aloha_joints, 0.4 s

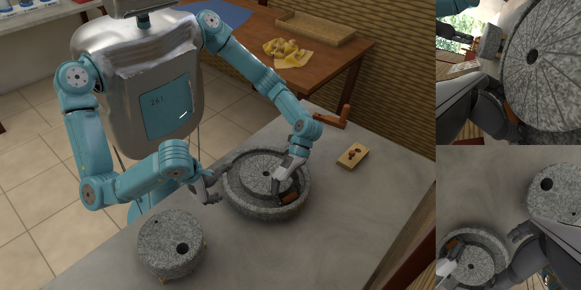R joints 48 20 -23 106 65 -113 140, 477 -82 199, 0 90 -43, 0 -43 -90, 88, tips 15 -4 125, 21 99 126, 4 99 125. L joints 55 26 -48 75 78 -64 -85, 579 106 57, 41 -9 -91, 22 98 0, 57, tips 15 -9 125, 21 -80 126, 4 -82 126. Torso joints 292. Base. Camera 866 -470 863, -52 50 -69, 70 71 -1
[0.953, 0.450, -0.830, 1.305, 1.368, -1.110, -1.480, 0.59, 0.015, -0.009, 0.125, 0.021, -0.080, 0.126, 0.004, -0.082, 0.126, 0.830, 0.343, -0.399, 1.857, 1.130, -1.966, 2.444, 0.92, 0.015, -0.004, 0.125, 0.021, 0.099, 0.126, 0.004, 0.099, 0.125, 0.292, 0.000, 0.000, 0.000]

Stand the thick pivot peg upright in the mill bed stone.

[0.953, 0.450, -0.830, 1.305, 1.368, -1.110, -1.481, 0.40, 0.015, -0.022, 0.124, 0.021, -0.074, 0.125, 0.004, -0.075, 0.124, 0.830, 0.343, -0.399, 1.857, 1.130, -1.966, 2.444, 0.92, 0.015, -0.005, 0.125, 0.021, 0.098, 0.126, 0.004, 0.099, 0.125, 0.292, 0.000, 0.000, 0.000]
